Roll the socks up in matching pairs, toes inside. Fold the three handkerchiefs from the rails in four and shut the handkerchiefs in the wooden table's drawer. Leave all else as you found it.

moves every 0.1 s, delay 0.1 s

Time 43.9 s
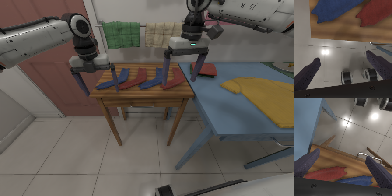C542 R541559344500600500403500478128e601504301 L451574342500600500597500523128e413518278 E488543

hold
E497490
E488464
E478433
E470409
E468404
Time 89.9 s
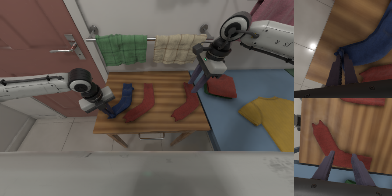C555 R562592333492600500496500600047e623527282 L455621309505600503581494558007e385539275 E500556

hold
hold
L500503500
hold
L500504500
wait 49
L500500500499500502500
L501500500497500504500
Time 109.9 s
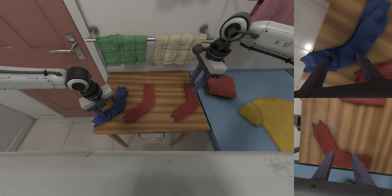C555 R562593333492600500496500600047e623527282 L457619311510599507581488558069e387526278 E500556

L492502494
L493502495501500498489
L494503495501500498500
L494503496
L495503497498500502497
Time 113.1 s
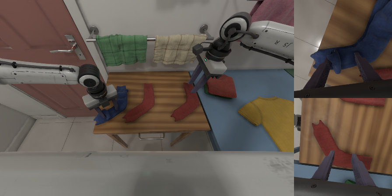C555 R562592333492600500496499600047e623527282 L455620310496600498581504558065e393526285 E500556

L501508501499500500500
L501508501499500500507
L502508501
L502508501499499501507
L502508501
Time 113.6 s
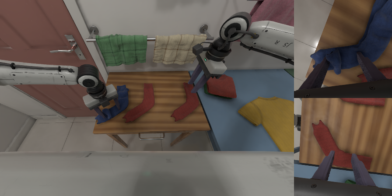C555 R562592333492600500496499600047e623527282 L456621311499600499581501558077e392526284 E500556

L502508501499500501506
L502508501
L502508501498500502507
L502508501
L502508501498500502506
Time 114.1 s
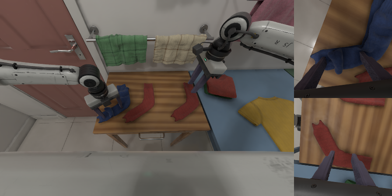C555 R562592333492600500496499600047e623527282 L458621312500600500581500559094e393527285 E500556

Le508499507
L501508500
hold
L500508500498500502503
hold
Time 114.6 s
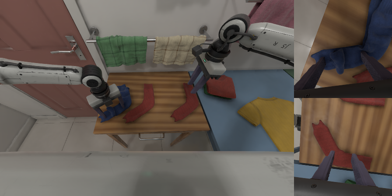C555 R562594333492600500496499600047e623527282 L459622313500600500581500559099e394527286 E500556

hold
hold
L499505498
L499502498
L500497497
L501492497
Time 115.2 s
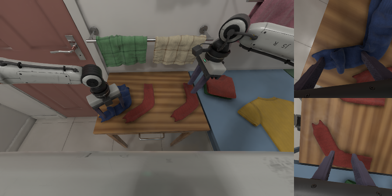C555 R562593333492600500496500600047e623527282 L459621312500600500581500559101e394527286 E500556

L501487498
L501484499499501501495
L501483500
L502483502499500501491
L503484502
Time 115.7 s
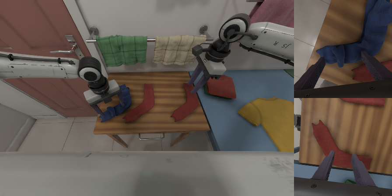C555 R562593333492600500496500600047e623527282 L459614312498600498581503558101e394524286 E500556

L504488503500500500491
L504494503
L505498504500500500491
L507500505
L508501506500500500490
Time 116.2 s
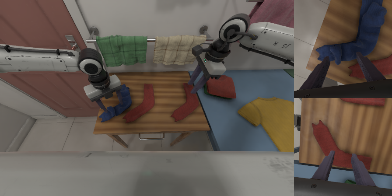C555 R562593333492600500496500600047e623527282 L462609313498600498581503558075e396521287 E500556

L508501507
L508501507500500500491
L507501506e509498506
L506502505500500500496e505499504
L503502503e503499502
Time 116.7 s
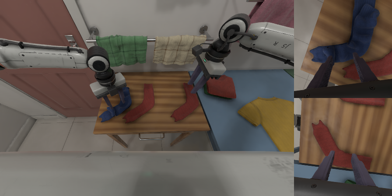C555 R562593333492600500496500600047e623527282 L466609317498600498581503558052e401521290 E500556

L501503501
L500506500
L500509500
L500512499
L500514499
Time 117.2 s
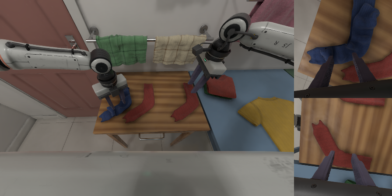C555 R562593333492600500496500600047e623527282 L467613317498600498581503558052e402522291 E500556

L500514500
L499513500
L499510500
L500506500
L501503500
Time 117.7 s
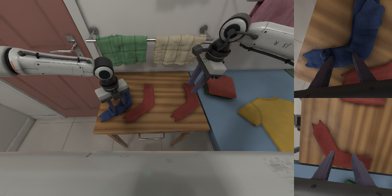C555 R562593333492600500496500600047e623527282 L466619317498600498581503558052e403525292 E500556

hold
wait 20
L500501501
L501501501
L502502502500500501500
hold
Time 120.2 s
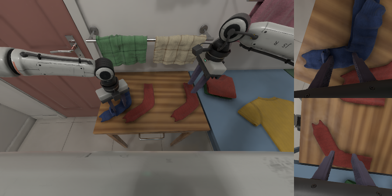C555 R562593333492600500496500600047e623527282 L467620317498600498581503558052e403526292 E500556

L501501501500500501500
hold
hold
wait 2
L500501500
L500503500
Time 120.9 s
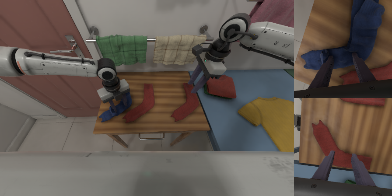C555 R562593333492600500496500600047e623527282 L467620318496600498581504558052e404526293 E500556

L500504500
L500505500
L500505500
hold
hold
L499503500
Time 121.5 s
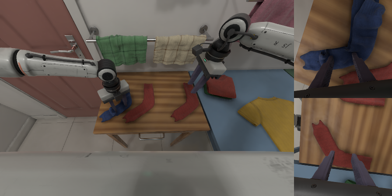C555 R562593333492600500496500600047e623527282 L467621318497600498581504558051e404527293 E500556

L500503500499500501492
L501503501
L502503502499500500490
L503504502
L502504501500500501490
L503504501
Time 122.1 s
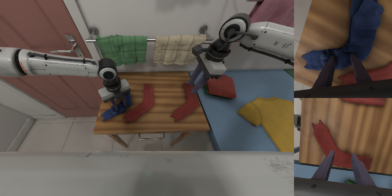C555 R562593333492600500496500600047e623527282 L468621319497600497581504558041e405527294 E500556

L502503501499500500492
L503504501499500500500
L502504501500500500494
L502504501500500500500
L502504501499500500493
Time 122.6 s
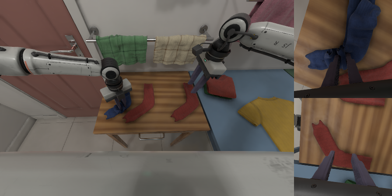C555 R562593333492600500496500600047e623527282 L470621320496600498581504558019e407527295 E500556

L503504502
L503504502500500500495
L503504501
hold
L501504500
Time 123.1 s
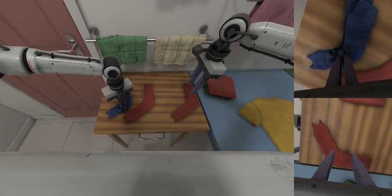C555 R562593333492600500496500600047e623527282 L471621321496600498581505558008e408528296 E500556

hold
hold
hold
hold
hold
L500503500
hold
L500504500
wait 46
L500497500500499500500
L499493499500498499500
L498487498501497499500
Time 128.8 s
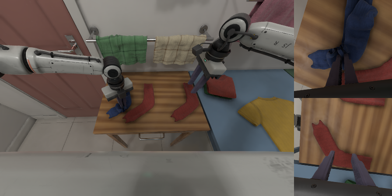C555 R562593333492600500496500600047e623527282 L471620321496600497580504559007e408527296 E500556

L497480497501496499500
L497476497501495498500
L497476497501494498500
L497477498501492499500
L497479498501490499500
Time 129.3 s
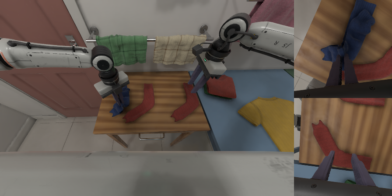C555 R562593333492600500496500600047e623527282 L469610319499600499576501566007e403523292 E500556

L498480498500489500500
L498481498499487500500e499486497
L498482499500486500500e497488496
L497482499500487500500e497491496
L497483498500487500500
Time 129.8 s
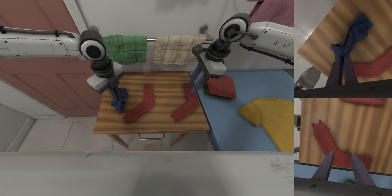C555 R562593333492600500496500600047e623527282 L468598318500600500557500582007e400517289 E500556

L498484499500487500500
L498486498500487500500
L497487498500486500500
L497488495499486500500
L497489492499487500500
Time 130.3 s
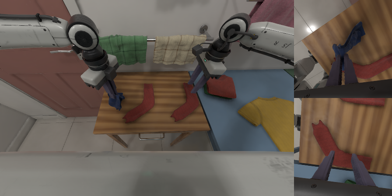C555 R562593333492600500496500600047e623527282 L467590317500600500534500594007e398513287 E500556

L497491486500488501500
L498493481500489501500
L498495483500492500500
L498497488500495500500
L499499493500497500500
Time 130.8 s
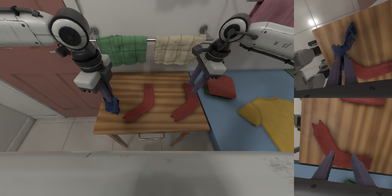C555 R562593333492600500496500600047e623527282 L465586309500600500516500599007e395510284 E500556

hold
hold
hold
hold
hold
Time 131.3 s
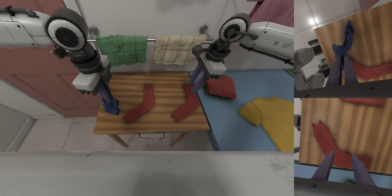C555 R562593333492600500496500600047e623527282 L465585308500600500514500599007e395510283 E500556

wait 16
R499500499
R497501497499501502500
R492503494497504504500
R486504490495507506500
R480505485493509508500
R475505480491511509500
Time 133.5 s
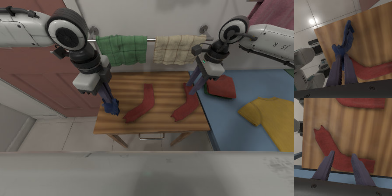C555 R560594331488599498500503600047e623528282 L465585308500600500514500599007e395510283 E500556

R470504477488514511500
R466502473485517513500e501508498
R462499470482520514500e502508497
R459495467478522514500e503510496 L501500500
R457490466474524514500e502514496
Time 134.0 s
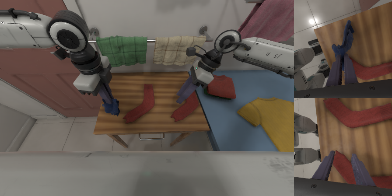C555 R542596317462590480527531591047e624533281 L465586308500600500514500599007e395511283 E500556

R456483467470526514500e503513495
R457478468465527513500
R458472471460528512500
R460466477456528511500
R464462483451527509500
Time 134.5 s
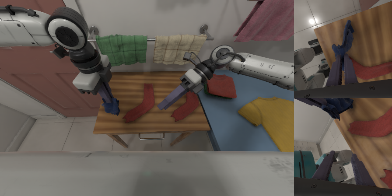C555 R518585299429558461547581535047e625540278 L465585308500600500514500599007e395510283 E500556

R469459490447526507500
R474459498443524506500
R480462506439522506500e503518488
R485467514436520506500e503519487
R490473520434517505500e503517487
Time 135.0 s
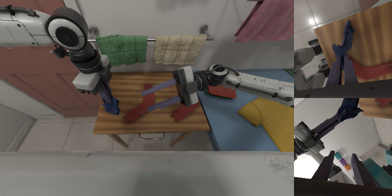C555 R502564295406508468530565430047e627548274 L465585308500600500514500599007e395510283 E500556

R495480525432513506500
R499489529431511507500
R502500530431509507500e503513487
R505509528432507508500e503514485
R506517525433505510500e503512486
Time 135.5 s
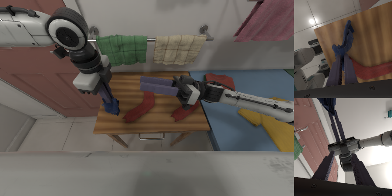C555 R500556307402481501507459409047e629555267 L465585308500600500514500599007e395510283 E500556

R506524520435504511500e502510487
R506530515437504511500e502509487
R506533509439504511500e503508487
R505535502442503511500e503507488
R504536497446502511500e502506489
